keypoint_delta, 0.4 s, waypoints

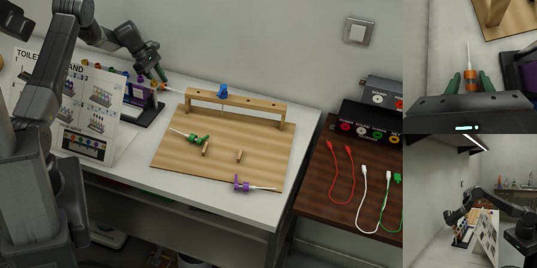R -142 1220 1619, 51 83 -24, -42 -1 -91, 45. Base. Camera 2095, 1 67 74, 100 -1 0

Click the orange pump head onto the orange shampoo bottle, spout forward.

R501509499497500498500501506 B500500500
